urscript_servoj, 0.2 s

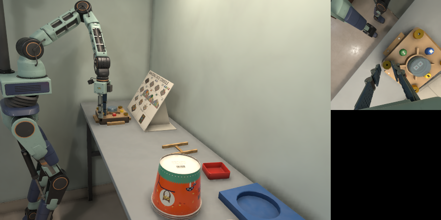R joints -10 52 -54 127 71 42 130, 331 -225 65, -1 -1 -100, 71 70 -1, 36. Torso joints 416. Base. Camera -203 -1501 543, 58 76 -31, 81 -59 7
servoj([-0.1694, 0.9044, -0.9413, 2.2149, 1.2315, 0.7258, 2.2667])
rq_move(188)
set_torso([0.416])
set_base([0.000, 0.000, 0.0000])

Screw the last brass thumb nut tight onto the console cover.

servoj([-0.1694, 0.8988, -0.9381, 2.2150, 1.2246, 0.7218, 2.2389])
set_base([0.000, 0.000, 0.0004])
